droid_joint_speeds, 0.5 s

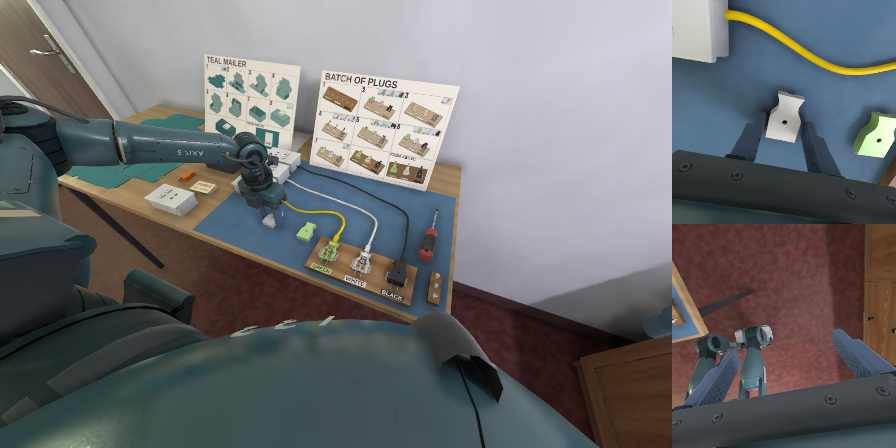R joints -6 111 11 126 110 -82 37, 329 -350 201, 0 0 -100, 0 -100 0, 110. L joints 96 67 -117 102 -92 69 -150, 428 368 19, 0 0 -100, -7 -100 0, 43. Torso joints 356. Base. Head 23 49. Camera 101 30 481, 61 26 -75, 39 -92 0

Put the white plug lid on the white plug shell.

[0.00, 0.00, 0.00, 0.00, 0.00, 0.00, 0.00, 0.00, -0.01, -0.01, 0.00, -0.01, 0.00, -0.01, 0.00, 0.97, 0.000, 0.000, 0.000, 0.000, 0.00, 0.00]
